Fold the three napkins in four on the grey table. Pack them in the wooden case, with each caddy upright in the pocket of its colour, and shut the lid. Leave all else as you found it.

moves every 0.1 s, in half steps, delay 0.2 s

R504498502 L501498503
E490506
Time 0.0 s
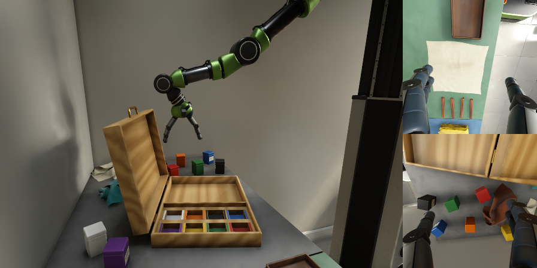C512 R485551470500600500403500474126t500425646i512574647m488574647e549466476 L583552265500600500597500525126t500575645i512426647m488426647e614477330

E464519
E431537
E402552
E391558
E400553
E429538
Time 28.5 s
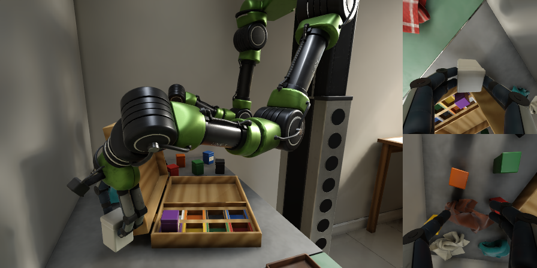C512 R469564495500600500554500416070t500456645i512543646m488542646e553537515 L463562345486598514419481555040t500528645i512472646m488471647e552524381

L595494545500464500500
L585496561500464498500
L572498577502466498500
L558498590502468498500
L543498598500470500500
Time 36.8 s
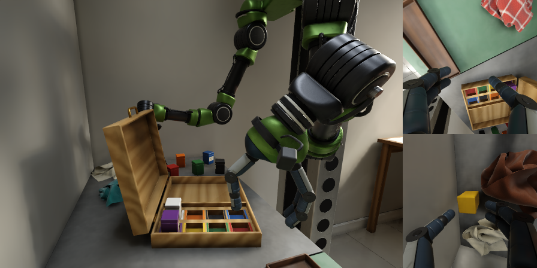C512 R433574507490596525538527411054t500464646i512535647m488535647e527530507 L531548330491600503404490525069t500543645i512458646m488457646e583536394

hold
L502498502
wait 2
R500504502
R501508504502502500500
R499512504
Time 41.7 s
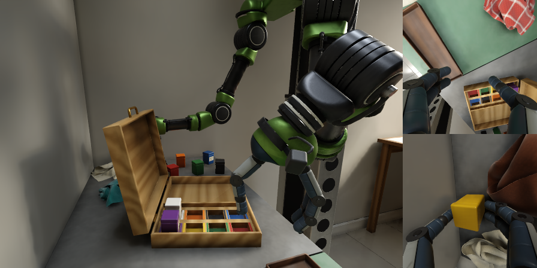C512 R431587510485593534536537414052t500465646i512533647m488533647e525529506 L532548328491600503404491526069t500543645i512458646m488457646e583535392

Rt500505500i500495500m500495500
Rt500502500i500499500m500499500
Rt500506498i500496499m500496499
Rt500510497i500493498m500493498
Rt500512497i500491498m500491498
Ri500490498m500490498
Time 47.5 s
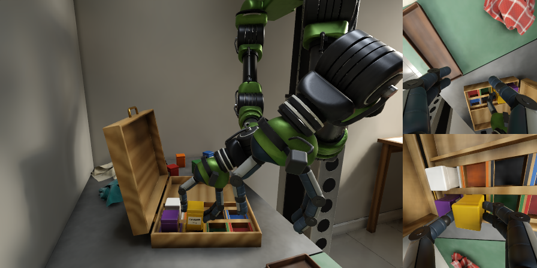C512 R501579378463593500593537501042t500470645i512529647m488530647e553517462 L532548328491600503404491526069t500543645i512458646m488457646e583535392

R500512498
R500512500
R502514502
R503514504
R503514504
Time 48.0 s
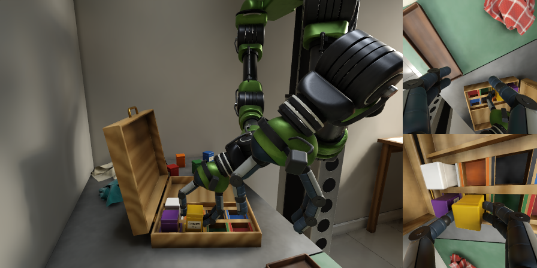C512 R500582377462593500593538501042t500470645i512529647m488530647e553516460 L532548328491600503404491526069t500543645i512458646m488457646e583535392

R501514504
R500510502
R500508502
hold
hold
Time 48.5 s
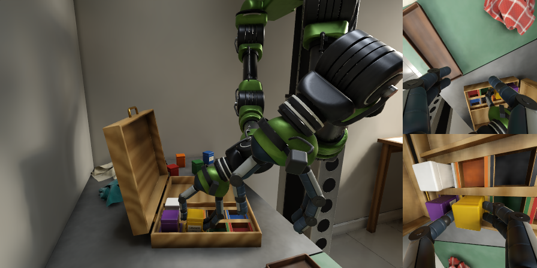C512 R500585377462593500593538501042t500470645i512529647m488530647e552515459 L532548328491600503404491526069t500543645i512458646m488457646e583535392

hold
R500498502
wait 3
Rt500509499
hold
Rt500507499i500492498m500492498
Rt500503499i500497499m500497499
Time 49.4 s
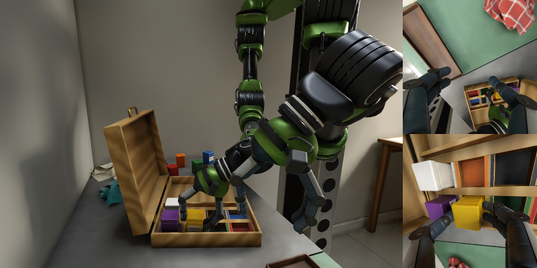C512 R500585377462593500593538501042t500470645i512529647m488529646e552515459 L532548328491600503404491526069t500543645i512458646m488457646e583535392

R502498502t500500499i500501500m500501500
Rt500499499i500503500m500503500
Rt500498500
Rt500499500
hold
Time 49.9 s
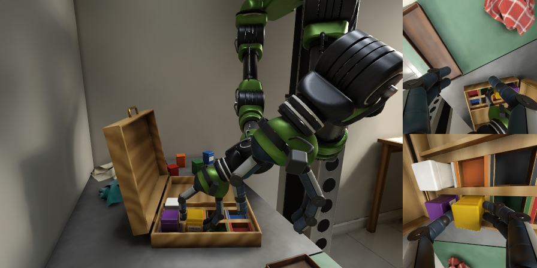C512 R500585377462593500593538501046t500468645i512531646m488531646e552515459 L532548328491600503404491526069t500543645i512458646m488457646e583535392

hold
hold
hold
R501498504
hold
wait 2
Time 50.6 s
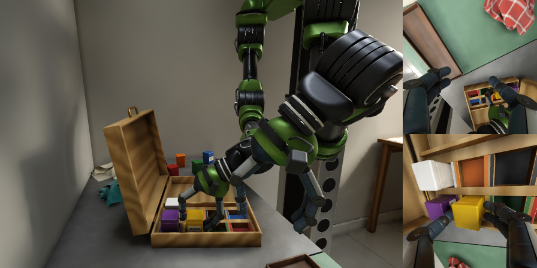C512 R500585376462593500593538501048t500467645i512532646m488532646e552515459 L532548328491600503404491526069t500543645i512458646m488457646e583535392

R501496504
R503488504e500490500 L502488502e500490498
R503472504e500474500 L502472502e500474498
R502452502e500458500 L500452502e499458496
R500438502e500448500 L501440504e497448496
R501436504i500501500e500444500 L501436504e497444496
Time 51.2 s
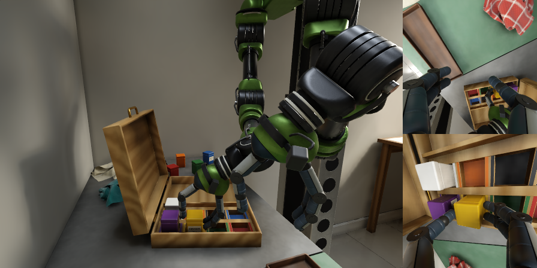C512 R500582377462593500593538501048t500467645i512532646m488532646e552514459 L532546328491600503404491526069t500543645i512458646m488457646e582534392

R501442504e500440498 L503442504e500442498
R501460504e499446494 L502458502e500452502
Rt500499500
hold
hold
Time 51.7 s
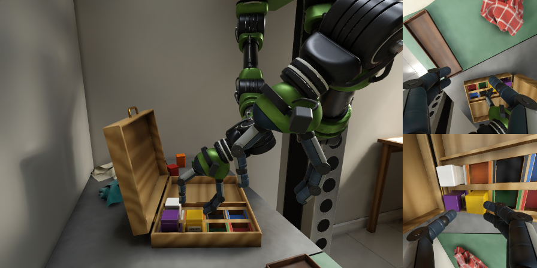C512 R500572377462593500593538501048t500467645i512533646m488532646e552504459 L532535328491600503404491526069t500543645i512458646m488457646e582524391

Rm500501500
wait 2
B499501500
L501498504 B491506500
B478514500
B467520500
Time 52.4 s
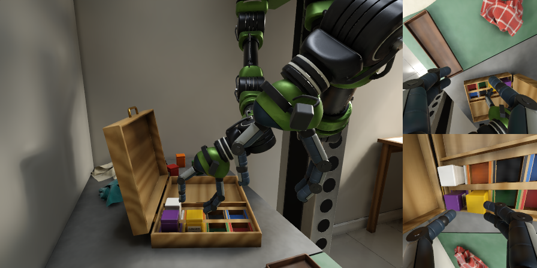C512 R500572377462593500593538501049t500466645i512533646m488533646e552502459 L532535328491600503404491526069t500543645i512458646m488457646e583522392

B465522500
B472518500
B485510500
hold
hold
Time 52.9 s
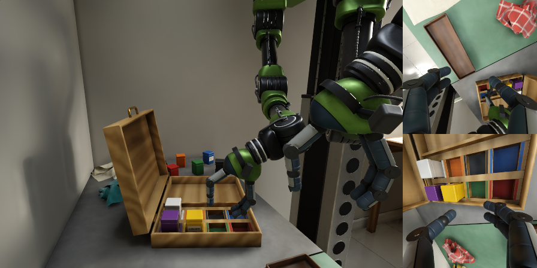C512 R518571371462592500592538501050t500466645i512533646m488533646e569502454 L550535322490600503404490526069t500543645i512458646m488457646e599522387

R487502506
hold
hold
hold
hold
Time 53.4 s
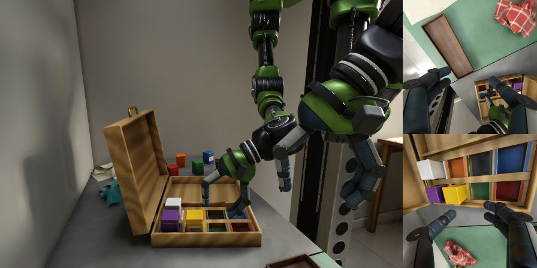C512 R516572372463593500593537501050t500466645i512533646m488533646e569502454 L547535323492600502404491526069t500543645i512458646m488457646e599522387

hold
hold
hold
hold
hold
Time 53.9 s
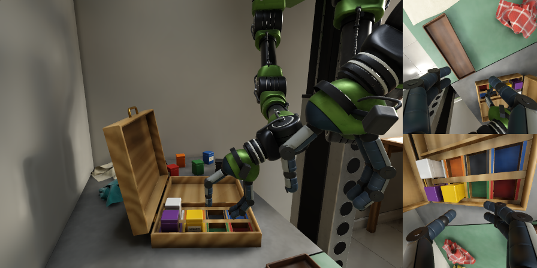C512 R517572371462593500593538501050t500466645i512533646m488533646e569502454 L548535322491600503404491526069t500543645i512458646m488457646e600522386

R502492522500504498500t500499500i500501500m500501500
R496488547499508496500t500497500i500503500m500503500
R490482583499514492500
R488476610498520490500t500496500i500504500m500504500
R485474626498524490500t500496500i500504500m500504500
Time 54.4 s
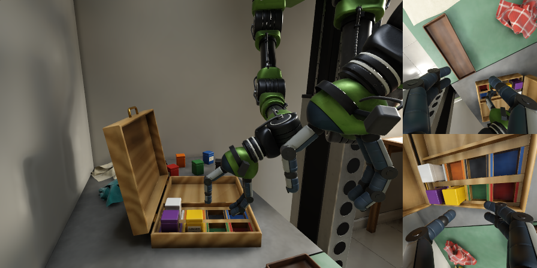C512 R517571375463593501593537499052t500465645i512534646m488534646e569504456 L549535322491600503404491526069t500543645i512458646m488457646e599522386

R480476635500526490500i500504500
R476484636500528490500
R470490635499528492500
R466496636499530492500
R464498636499532494500
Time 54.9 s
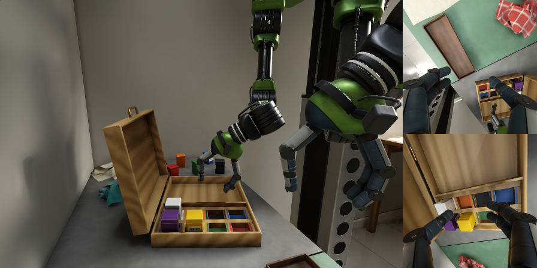C512 R514567399470595505594530483061t500461645i512539646m488538646e570516475 L549535322491600503404491526069t500543645i512458646m488457646e599522386

R464498636499534494500
R464500636499534496500
R464498636499532496500
R464500636499532496500
R464498636499534496500
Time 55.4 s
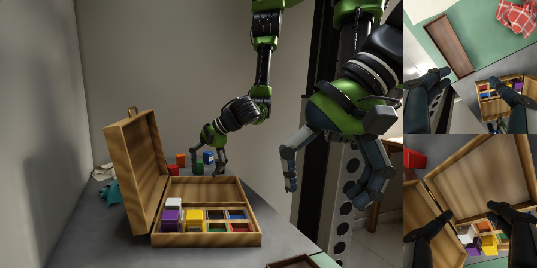C512 R507566425476597509589525463061t500460645i512539646m488538646e570522491 L549535322491600503404491526069t500543645i512458646m488457646e599522386

R464498636499534496500
R464498636499534496500
R464500634499536494500
R463500630497538496500
R462500624498542498500
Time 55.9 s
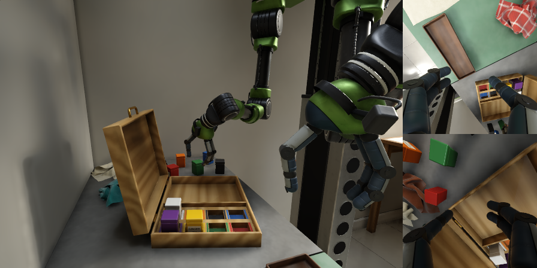C512 R500566451482598512580522444061t500460645i512539646m488538646e573524504 L549535322491600503404491526069t500543645i512458646m488457646e599522386

R463500618498544498500
R460502612500546498500
R460504608500546498500
R457504607500546500500
R455506603500548500500
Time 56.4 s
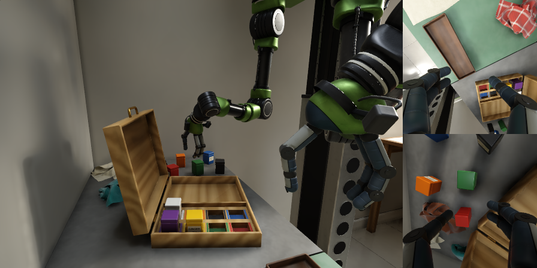C512 R493567474488598514561519423061t500460645i512539646m488538646e575525509 L549535322491600503404491526069t500543645i512458646m488457646e599522386

R455508603500546500500
R452514601498546500500
R454526601498542500500
R457550593500536500500
R465574579500528500500
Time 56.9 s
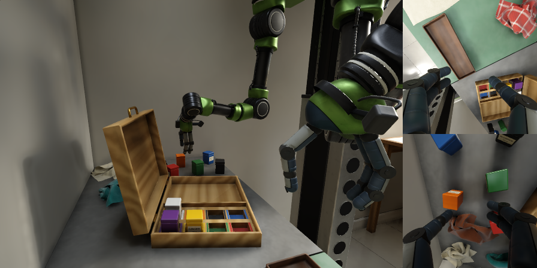C512 R485568492493598516538518409061t500460645i512539646m488538646e571524509 L549535322491600503404491526069t500543645i512458646m488457646e599522386

R477584557502518500500
R487576533
R497552517
R501528506
hold
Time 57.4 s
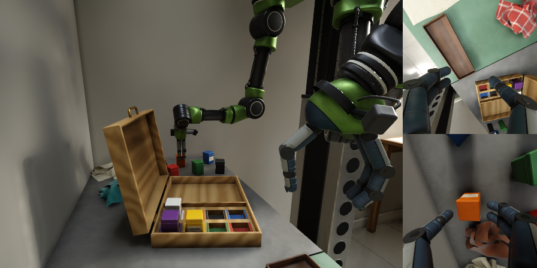C512 R478582506497598517520518404061t500460645i512539646m488538646e565524509 L549535322491600503404491526069t500543645i512458646m488457646e599522386

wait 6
R500500500
hold
hold
R502500502
hold
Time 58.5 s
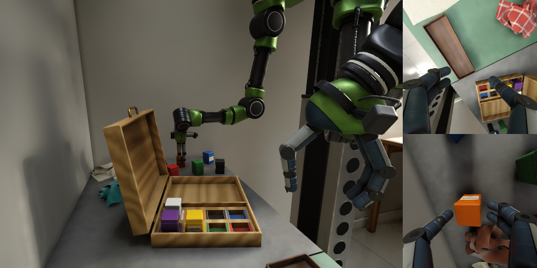C512 R478585507496598518520518404061t500460645i512539646m488538646e565524509 L549535322491600503404491526069t500543645i512458646m488457646e599522386

hold
Rt500505500i500495500m500495500
hold
Ri500495500
Rt500504500i500495500m500495500
Rt500504500i500495500m500495500
Rt500504500i500495500m500495500
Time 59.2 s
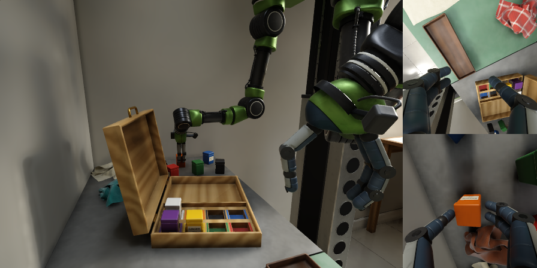C512 R478585507496598517520518404053t500465645i512535646m488534646e565524509 L549535322491600503404491526069t500543645i512458646m488457646e599522386

Rt500504500i500495500m500495500
Rt500504500i500495500m500495500
Rt500499500i500495500m500495500
Rt500502500i500499500m500499500
Rt500507499i500496499m500496499
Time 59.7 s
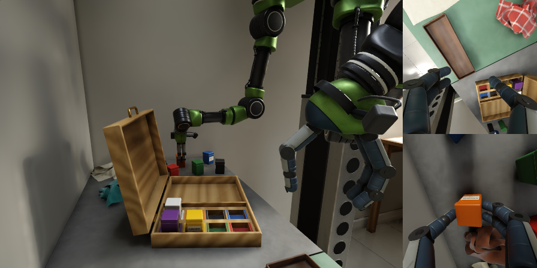C512 R478585507496598517520518404042t500469645i512529647m488528647e565524509 L549535322491600503404491526069t500543645i512458646m488457646e599522386

Rt500512497i500494498m500494498
Rt500512497i500493498m500493498
Ri500491498m500491498
hold
hold
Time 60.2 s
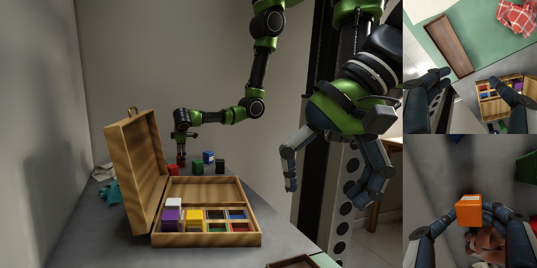C512 R478585507496598517520518404040t500471645i512528646m488528646e565524509 L549535322491600503404491526069t500543645i512458646m488457646e599522386

R500478502
R502454500498500500500
R507420491498494500500
R514400475498486500500
R528396451500476500500
R540408426500468500500
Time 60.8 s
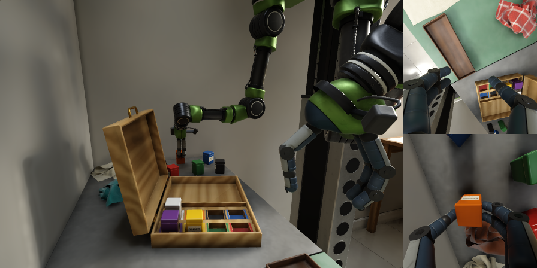C512 R479577506496599517522517404040t500471645i512528646m488528646e566524509 L549535322491600503404491526069t500543645i512458646m488457646e599522386

R547434407500462498500
R550460398500458498500
R547480395500454498500
R547490395500454500500
R547494393498454500500
